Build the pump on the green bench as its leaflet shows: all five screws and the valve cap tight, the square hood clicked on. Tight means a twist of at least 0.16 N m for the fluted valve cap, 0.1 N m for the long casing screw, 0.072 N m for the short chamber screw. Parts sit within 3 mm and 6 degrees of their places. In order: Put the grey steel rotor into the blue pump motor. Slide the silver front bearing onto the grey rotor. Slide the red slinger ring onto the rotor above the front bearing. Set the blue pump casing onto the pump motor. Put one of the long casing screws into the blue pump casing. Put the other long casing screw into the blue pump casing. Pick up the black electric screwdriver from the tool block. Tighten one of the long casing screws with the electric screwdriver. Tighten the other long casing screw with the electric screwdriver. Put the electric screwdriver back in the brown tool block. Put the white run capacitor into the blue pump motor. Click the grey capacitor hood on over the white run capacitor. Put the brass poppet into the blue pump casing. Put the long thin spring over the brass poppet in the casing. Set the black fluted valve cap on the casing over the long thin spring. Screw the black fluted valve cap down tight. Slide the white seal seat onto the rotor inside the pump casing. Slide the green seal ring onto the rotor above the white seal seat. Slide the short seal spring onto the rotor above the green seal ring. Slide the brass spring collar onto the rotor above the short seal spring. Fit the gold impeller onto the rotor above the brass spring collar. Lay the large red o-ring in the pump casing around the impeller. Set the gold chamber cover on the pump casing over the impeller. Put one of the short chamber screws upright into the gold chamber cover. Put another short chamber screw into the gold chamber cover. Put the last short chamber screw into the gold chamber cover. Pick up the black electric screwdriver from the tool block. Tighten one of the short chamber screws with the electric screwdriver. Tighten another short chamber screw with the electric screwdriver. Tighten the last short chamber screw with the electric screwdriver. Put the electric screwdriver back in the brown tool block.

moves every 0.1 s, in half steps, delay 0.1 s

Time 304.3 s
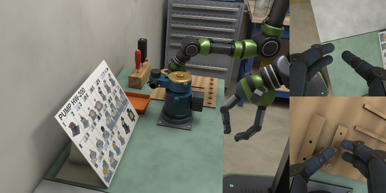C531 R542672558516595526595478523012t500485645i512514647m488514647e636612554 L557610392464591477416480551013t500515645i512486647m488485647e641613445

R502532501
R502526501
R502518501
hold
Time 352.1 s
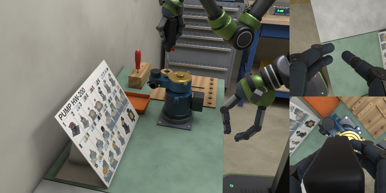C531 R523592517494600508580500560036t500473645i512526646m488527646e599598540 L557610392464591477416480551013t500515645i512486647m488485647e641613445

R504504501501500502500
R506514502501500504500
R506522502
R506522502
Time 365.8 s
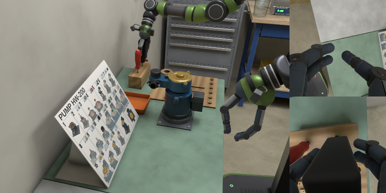C531 R497645610489599502531501595053t500464645i512534646m488534646e586582586 L557610392464591477416480551013t500515645i512486647m488485647e641613445

R502410499
R504392499
R509388498
R524404502
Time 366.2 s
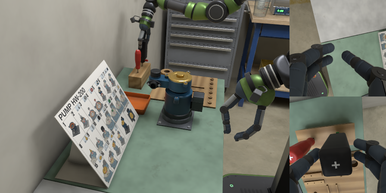C531 R497630610488599502531501595053t500464645i512534646m488534646e587583586 L557610392464591477416480551013t500515645i512486647m488485647e641613445

R544430505
R574466511
R592492514
R588506513
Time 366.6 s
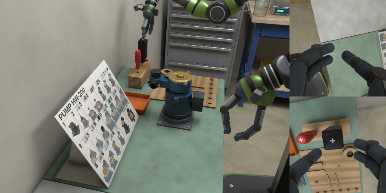C531 R507620611488599502531501595053t500464645i512534646m488534646e593588586 L557610392465591477416480551013t500515645i512486647m488485647e641613445

R569510512
R540506506
hold
R504500499
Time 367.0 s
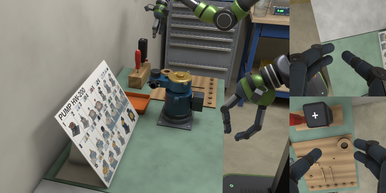C531 R516621613488599502531501595053t500464645i512534646m488534646e598593586 L557609392464591477416480551013t500515645i512486647m488485647e641613445

R502500499
hold
hold
hold
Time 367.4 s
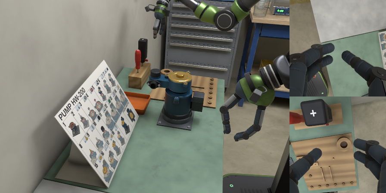C531 R516621613489599502531501595053t500464645i512534646m488534646e599593586 L557610392464591477416480551013t500515645i512486647m488485647e641613445

hold
hold
hold
hold
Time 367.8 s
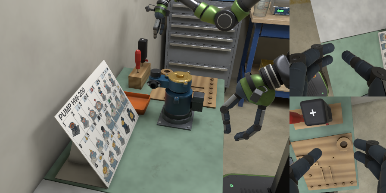C531 R516621613489599502531501595053t500464645i512534646m488534646e599593586 L557610392464591477416480551013t500515645i512486647m488485647e641613445

hold
hold
hold
hold
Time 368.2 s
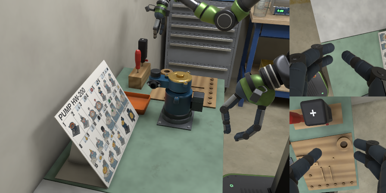C531 R516621613489599502531501595053t500464645i512534646m488534646e599593586 L557610392464591477416480551013t500515645i512486647m488485647e641613445

done
